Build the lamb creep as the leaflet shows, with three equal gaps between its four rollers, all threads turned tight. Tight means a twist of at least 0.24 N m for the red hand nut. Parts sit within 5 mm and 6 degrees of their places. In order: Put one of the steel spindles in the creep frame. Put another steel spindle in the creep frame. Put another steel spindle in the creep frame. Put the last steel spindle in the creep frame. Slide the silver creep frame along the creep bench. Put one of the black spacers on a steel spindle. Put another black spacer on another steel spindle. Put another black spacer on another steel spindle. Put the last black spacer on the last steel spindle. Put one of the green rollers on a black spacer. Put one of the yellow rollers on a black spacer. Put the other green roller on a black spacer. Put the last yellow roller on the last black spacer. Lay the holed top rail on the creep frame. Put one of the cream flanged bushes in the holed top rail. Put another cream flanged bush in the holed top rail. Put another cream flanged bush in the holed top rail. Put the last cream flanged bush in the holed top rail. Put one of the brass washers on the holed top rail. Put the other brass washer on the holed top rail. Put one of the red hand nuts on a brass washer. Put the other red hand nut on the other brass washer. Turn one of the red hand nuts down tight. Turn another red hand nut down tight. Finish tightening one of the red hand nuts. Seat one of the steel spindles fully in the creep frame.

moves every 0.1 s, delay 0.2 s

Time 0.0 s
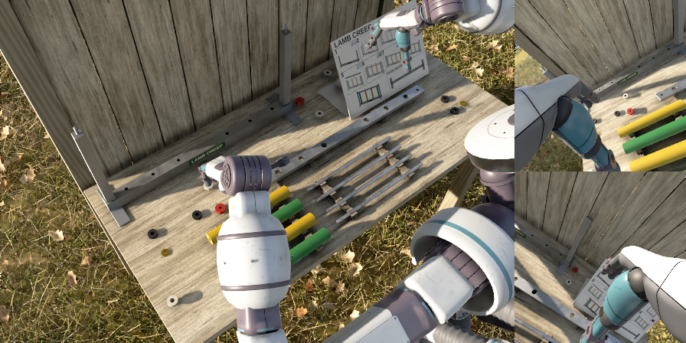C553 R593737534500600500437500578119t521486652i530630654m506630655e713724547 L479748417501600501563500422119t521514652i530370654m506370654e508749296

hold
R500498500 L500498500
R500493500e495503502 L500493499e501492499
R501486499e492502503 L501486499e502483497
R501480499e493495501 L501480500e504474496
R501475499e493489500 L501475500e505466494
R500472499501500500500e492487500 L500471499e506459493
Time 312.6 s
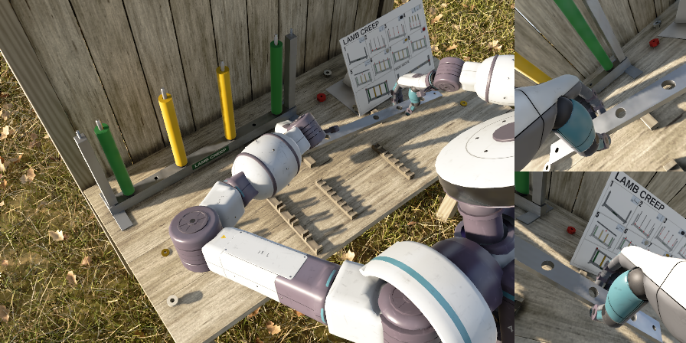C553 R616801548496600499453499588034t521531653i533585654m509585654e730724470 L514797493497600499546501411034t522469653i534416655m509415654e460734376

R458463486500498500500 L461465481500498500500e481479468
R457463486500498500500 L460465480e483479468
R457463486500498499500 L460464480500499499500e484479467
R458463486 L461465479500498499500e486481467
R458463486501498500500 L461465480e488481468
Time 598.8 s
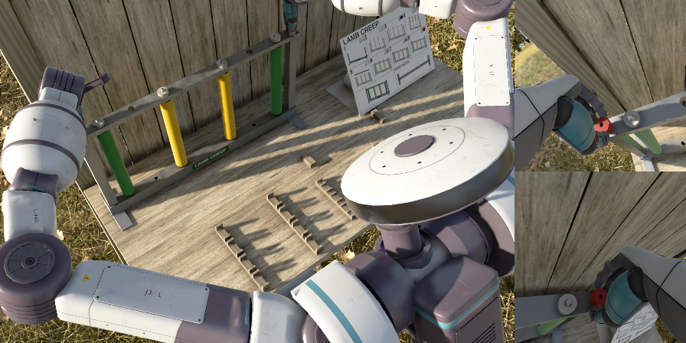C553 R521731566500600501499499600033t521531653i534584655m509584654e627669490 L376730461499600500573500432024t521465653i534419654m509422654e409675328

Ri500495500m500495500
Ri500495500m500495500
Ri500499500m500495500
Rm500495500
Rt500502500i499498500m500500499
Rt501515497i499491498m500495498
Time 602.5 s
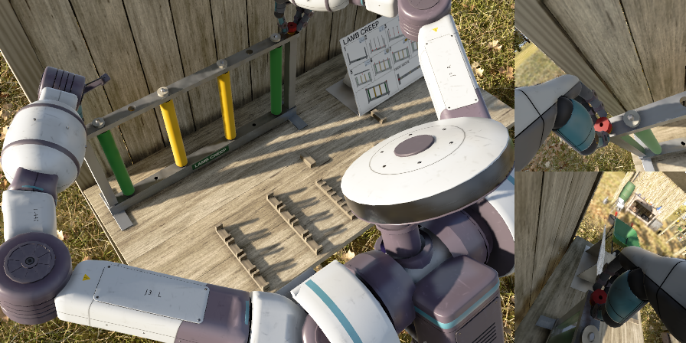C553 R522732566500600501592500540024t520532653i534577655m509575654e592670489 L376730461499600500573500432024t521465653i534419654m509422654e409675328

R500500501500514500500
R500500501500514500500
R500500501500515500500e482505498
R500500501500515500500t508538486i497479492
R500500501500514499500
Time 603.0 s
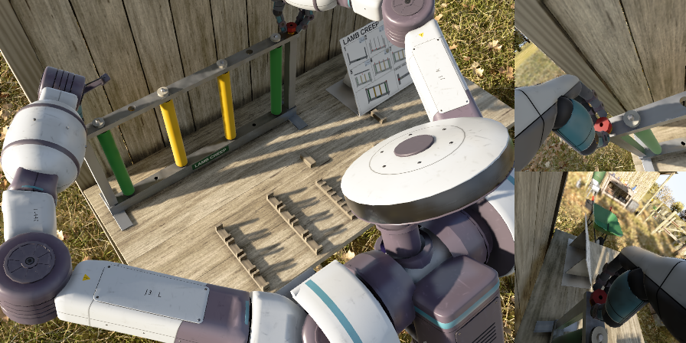C553 R522732566499600501599501515024t520532653i534577655m509575654e584673489 L376730461499600500573500432024t521465653i534419654m509422654e409675328

R500500501500509499500
hold
hold
R500500502t505529491i497484495m499489496
R499500502500499500500t502510498i499495499m500496499
R499500502500498500500t500499500i500501500m500501500
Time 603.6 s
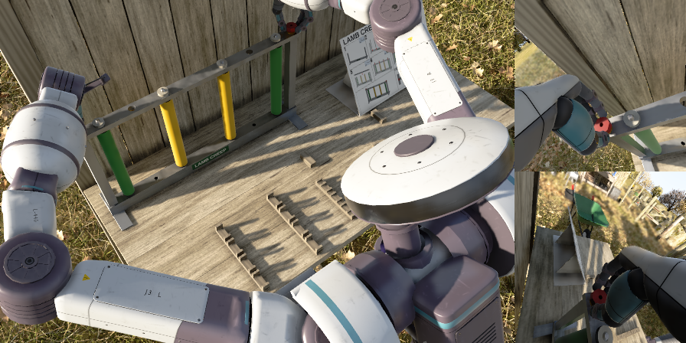C553 R522732565500600501600500505024t521532653i535577655m509575654e579675488 L376730461499600500573500432024t521465653i534419654m509422654e409675328

R499500502500496501500
R498501502500490501500
R498501501500481500500t501500500i500500499m500500499
R498501501500469500500t500498500i500502500m500502500e533483502
R499501501499458500500t500495499i499508499m500508499
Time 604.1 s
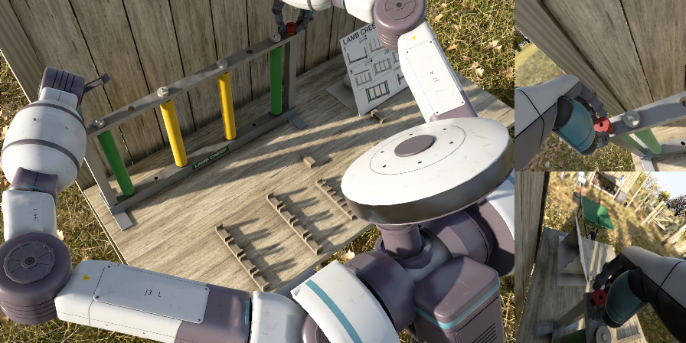C553 R522732566500600501597500524029t521530653i535580655m509578654e584673489 L376730461499600500573500432024t521465653i534419654m509422654e409675328

R499500501499453500500t500494500i499511499m500513500e552484502
R499500500500453501500t500498500i499508500m500512500
R500501500500453501500t500501500i500502500m500505500e557493500
R500501500500452501500m500499500
R500500500499452501500t500502500i500498500e556504498
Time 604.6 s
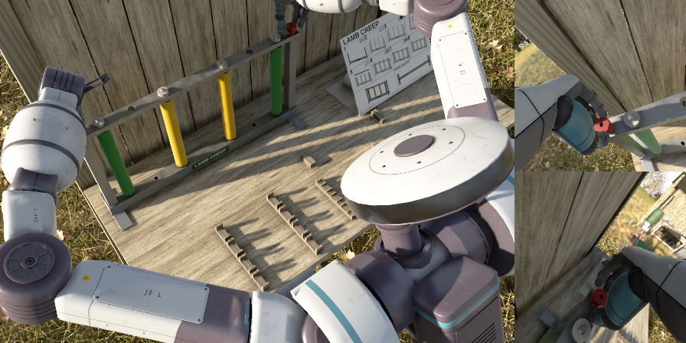C553 R521731566501600501555499583044t521526653i534590655m509591654e608666490 L376730461499600500573500432024t521465653i534419654m509422654e409675328

R500501500499456502500
R500500501500472502500
R500501501500489502500
R498500501500498501500
hold
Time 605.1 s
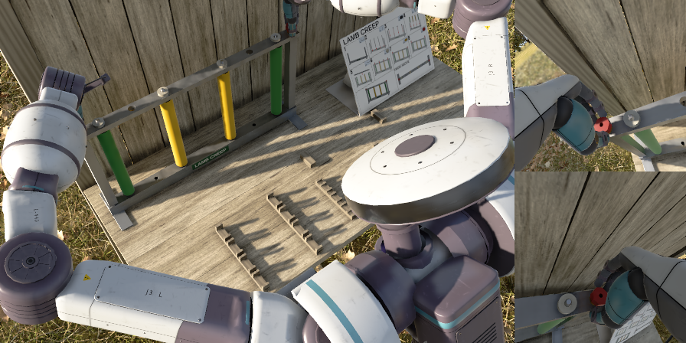C553 R521731566500600501499499600040t521527653i534588655m509589654e627669490 L376730461499600500573500432024t521465653i534419654m509422654e409675328

Rt500501500i500498500
R500501502t500504500i500495500m500496501
R500501502i500495500
R500501502500499500500t500504500i500494500m500496500
R499501502t500499500i500494500m500494500
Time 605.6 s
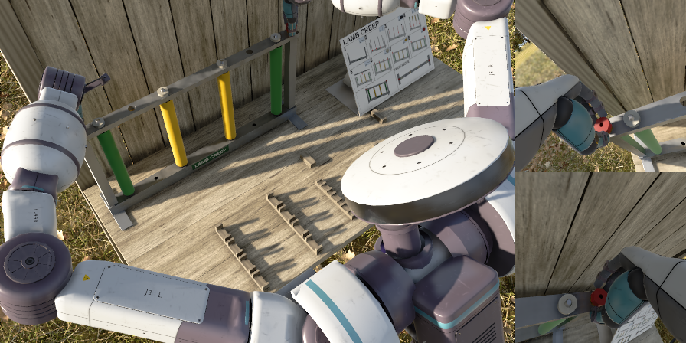C553 R521731566500600501499499600034t521530653i534584655m509585655e627669490 L376730461499600500573500432024t521465653i534419654m509422654e409675328

Rt500499500i500494500m500494500
R499501502i500494500m500495500
Ri500499500m500494500
Rm500494500
Rt500502500i499498500m500499500 Lt498465486i496518494
Rt501516497i498491498m500495497
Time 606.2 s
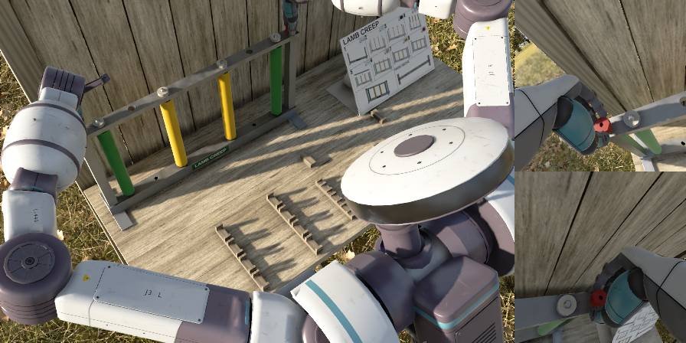C553 R521731566500600501498499600029t521528653i534578655m509577656e627670490 L376730461499600500573500432024t521465653i534419654m509422654e409675328

Rt503530492i498485495m499488494
R500501500500502500500t503534490i498483494m499485493
R500501501500505500500t503534489i497482494m499484493e496495499
R500500501500509500500t503534489i497482494
R500500501500512500500t504536488i497481493m499483492
R500501501500514500500t505538487m499482492
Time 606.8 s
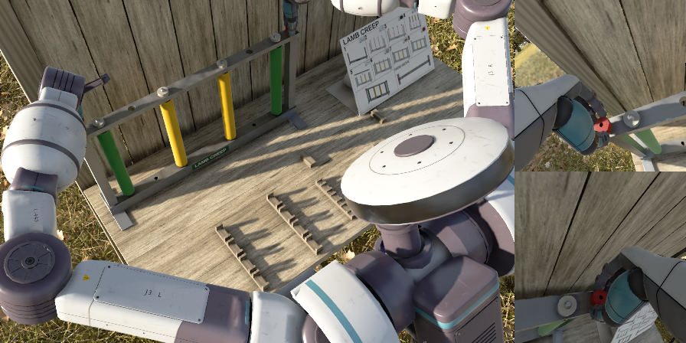C553 R521731566499600501505499600025t521531653i534576655m509577654e626668490 L376730461499600500573500432024t521465653i533418654m509422654e409675328

R500500500500515499500
R500500500500515499500
R500501500500514500500e484495500
R500500500500514500500
R500500501500514499500
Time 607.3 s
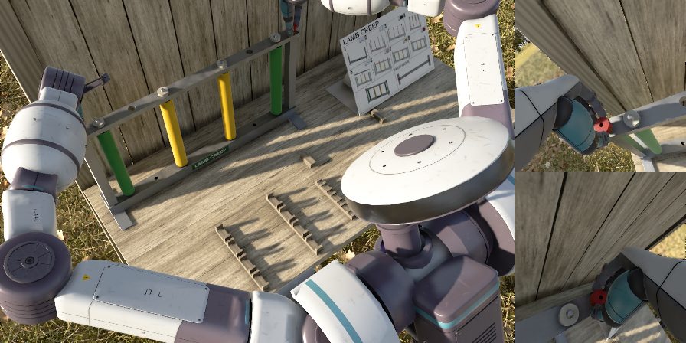C553 R521731566499600501528499596024t520531653i535575655m509577655e618667490 L376730461499600500573500432024t521465653i533419654m509422654e409675328

R500501501500514499500
R500501500500514500500
R500500500500515500500
R500500500500515499500
R500500500500514499500e482498499
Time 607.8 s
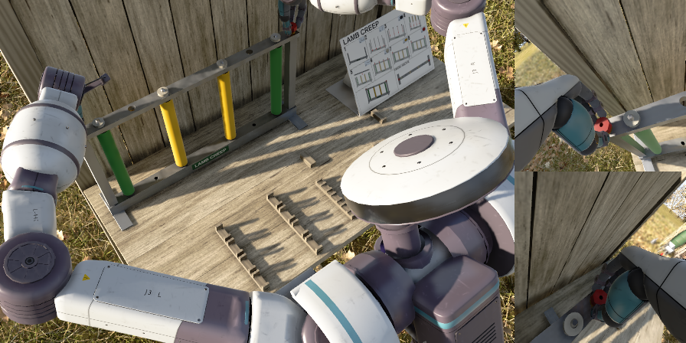C553 R522731566499600501553500584024t520531653i535575655m509577655e610667490 L376730461499600500573500432024t521465653i533418654m509422654e409675328

R500500500500514500500
R500500500500514500500t507538487i495481493
R500500500500514500500
R500500500500509499500
Rt505536488i497482493m499483492
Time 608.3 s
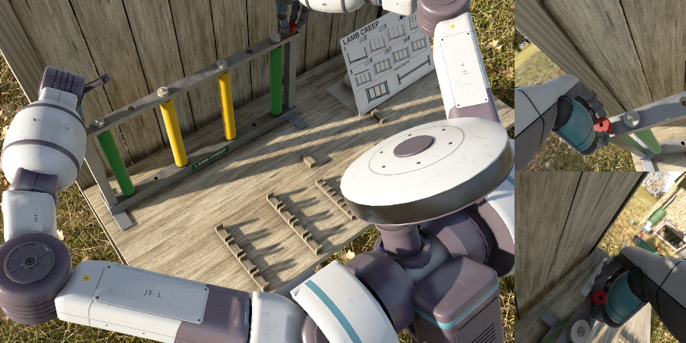C553 R522731566499600501573500568025t521531653i534575655m509577655e602667490 L376730461499600500573500432024t521465653i533419654m509422654e409675328

Rt504529491i497485494m499486494
Rt504532490i497484494
Rt505537487i496481493m499483492
R500500501500502500500t505539486
R500501501500505500500
R500501500500509500500m499482492
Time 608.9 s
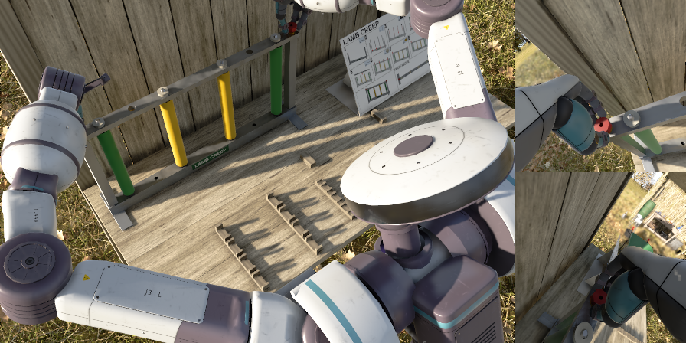C553 R522731566500600501576500565025t521531653i534575655m509577654e601668490 L376730461499600500573500432024t521465653i533418654m509422654e409675328

R500500500500512500500e486500499
R500500500500514500500t505536488i497481493m498483492
R500500500500515500500t504532490i497483494m498485493
R500501500500515499500t504528492i498486495m498487494
R500501500499515499500
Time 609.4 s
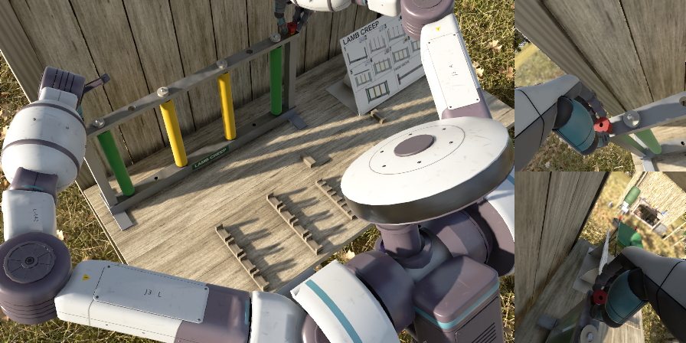C553 R522731566499600501589500545025t521531653i534576655m509577654e594669490 L376730461499600500573500432024t521465653i533418654m509422654e409675328

R500500500500514500500t504530491i497485495
R500500500500514500500t504529492
R500500500500515499500t504528492i497486495
R500500500500515499500t504532490i497484494m500486494e479505498
R500500500500515500500t504531490
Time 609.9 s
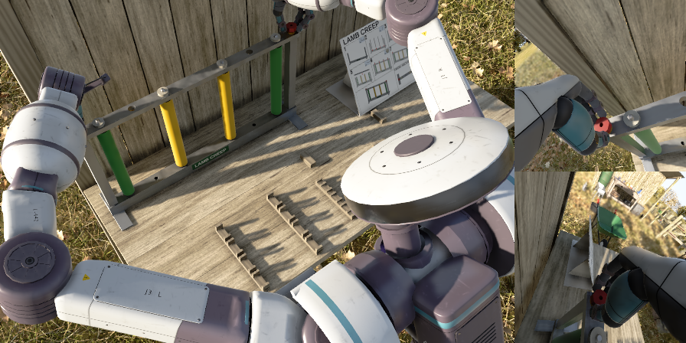C553 R522732566500600501598500520025t522531653i534576655m508576654e585673489 L376730461499600500573500432024t521465653i533419654m509422654e409675328

R500500500500513500500t504532490
R500500500500509500500t503528492i498486495m499488495
Rt504532490i497484494m499486494
Rt504531490
Rt504532490
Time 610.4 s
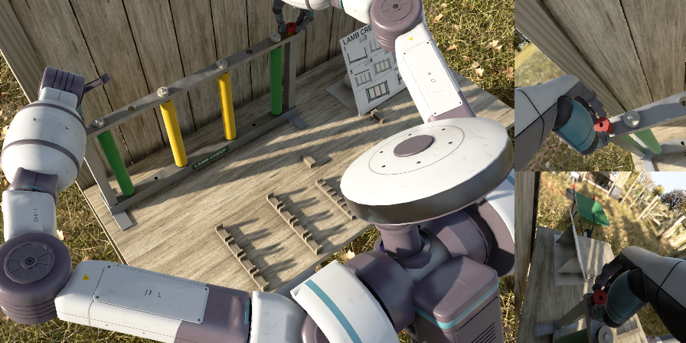C553 R522732566499600501600501504025t521531653i534575655m509577654e579675488 L376730461499600500573500432024t521465653i533419654m509422654e409675328

Rt503526493i498487496m499489495
R499500500t501509499i500496499m500496499
R499500500500499500500t500499500i500501500m500501500
R498501501500498500500
R498501501500496500500m500501500
R497501500499490499500t500500499i500501500
R498500500500482500500t500497500i500502500m500502500
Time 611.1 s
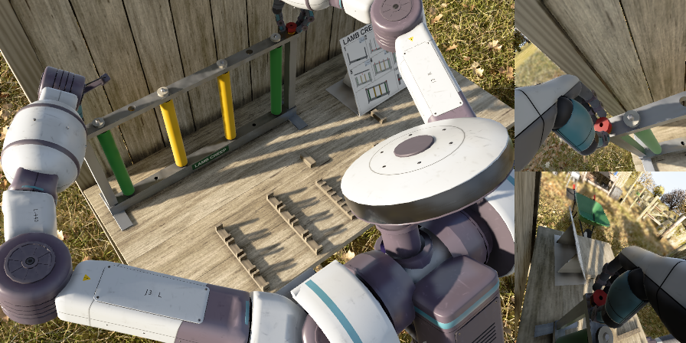C553 R522731566499600501600500508029t521529654i534578655m509579655e580675488 L376730461499600500573500432024t521465653i533418654m509422654e409675328

R498501501500469500500t500494499i500508499m500509499e534483502
R500500501500459500500t500495500i499512499m500511499
R500500500500454500500t500499500i499510499e553483502
R500500500500452501500t500503500i500504500m500503500
R500501500499452501500i500499500m500499500e557493500
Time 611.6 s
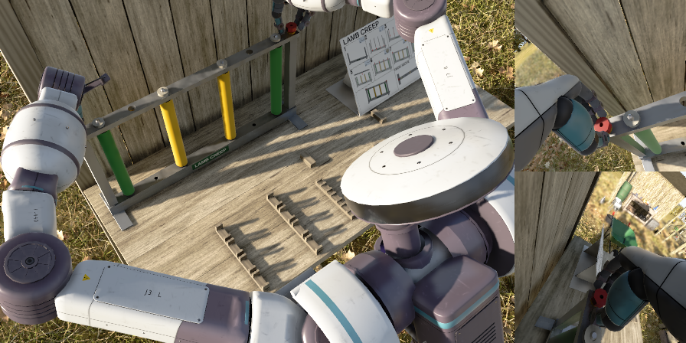C553 R521732566501600501575499567046t521524653i533590654m509590654e597668490 L376730461499600500573500432024t521465653i533418654m509422654e409675328

R500501500499453501500t500503500
R500500500500453502500e555504499
R500500501500456502500
R501500501500471502500
hold
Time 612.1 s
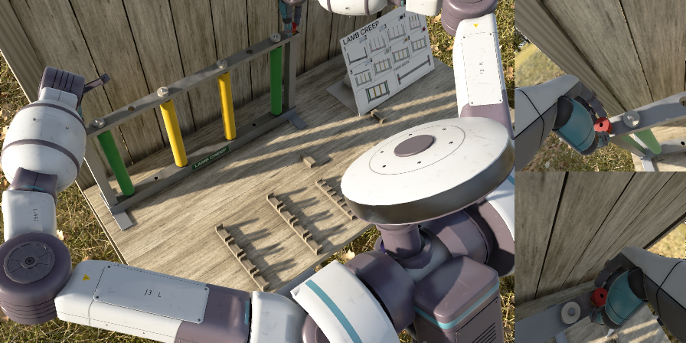C553 R521731565501600501509499600041t521527653i534589654m509588654e624668490 L376730461499600500573500432024t521465653i533418654m509422654e409675328

R499500501500498501500
hold
hold
R500501502t500501500i500499500m500499500
R499501503t500504500i500495500m500496500
